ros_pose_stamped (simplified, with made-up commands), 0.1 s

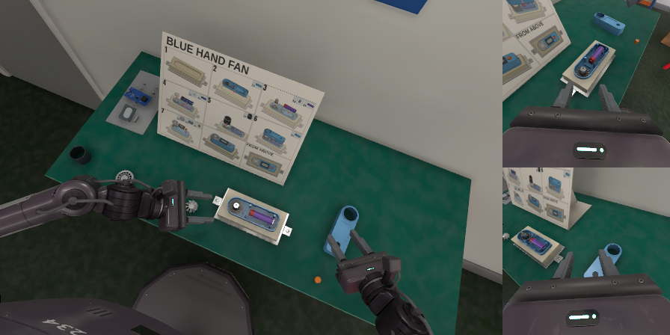R 414 -292 119, 67 47 -57, 58 -82 0, 48. L 361 40 80, 38 -69 -61, -87 -49 1, 49. Base. Camera 227 -88 776, 38 9 -92, 38 -92 6
right_pose: {position: {x: 0.4138, y: -0.2920, z: 0.1187}, orientation: {x: -0.845, y: -0.266, z: -0.442, w: 0.142}}
right_gripper: {position: 0.0476}
left_pose: {position: {x: 0.3614, y: 0.0403, z: 0.0802}, orientation: {x: 0.774, y: -0.453, z: 0.380, w: 0.226}}
left_gripper: {position: 0.0491}
base: {forward: 0.0000, left: 0.0000, turn_left: 0.000}

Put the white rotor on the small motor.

right_pose: {position: {x: 0.4139, y: -0.2921, z: 0.1185}, orientation: {x: -0.845, y: -0.266, z: -0.442, w: 0.142}}
left_pose: {position: {x: 0.3486, y: 0.0791, z: 0.0698}, orientation: {x: 0.808, y: -0.390, z: 0.396, w: 0.195}}
base: {forward: 0.0001, left: 0.0000, turn_left: 0.001}
